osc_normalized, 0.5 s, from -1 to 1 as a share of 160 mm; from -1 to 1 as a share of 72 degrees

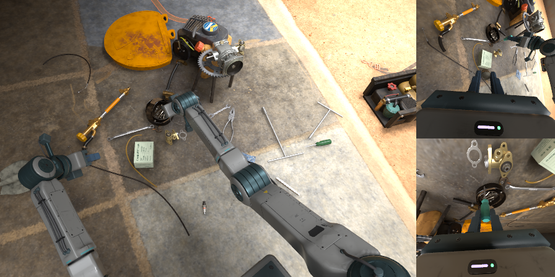R 906 -324 124, 59 -6 -81, 10 99 0, 20. L 810 36 240, 24 -68 -70, -46 -71 53, 21. Camera 228 87 1167, 39 -36 -85, -61 -79 6

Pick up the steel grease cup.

[0.072, 0.057, -0.017, -0.005, -0.091, 0.011, 0.99, 0.000, 0.001, 0.000, 0.000, 0.000, 0.000, 0.72]
